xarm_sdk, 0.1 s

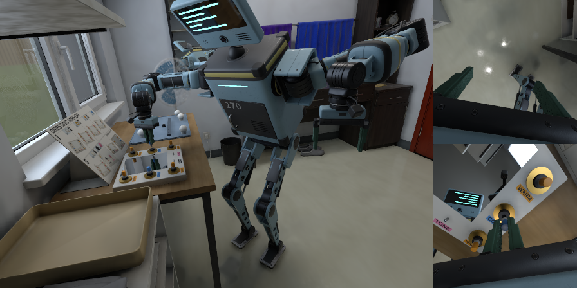R 436 -324 88, 0 -1 -100, 40 -92 1, 12. L 237 460 172, -1 1 -100, 41 -91 -1, 110. Base. Camera 927 646 474, -64 -66 -39, -69 72 -9
right.set_servo_cartesian([436.4, -324.0, 88.4, 179.6, 0.1, 23.7])
right.set_gripper_position(96)
left.set_servo_cartesian([237.2, 460.1, 171.7, -179.5, 0.4, 24.3])
left.set_gripper_position(850)
base.move(0.0, 0.0, 0.0)

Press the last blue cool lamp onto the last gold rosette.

right.set_servo_cartesian([436.4, -324.0, 87.3, 179.6, 0.2, 23.7])
right.set_gripper_position(3)
left.set_servo_cartesian([237.2, 460.1, 171.7, -179.4, 0.4, 24.3])
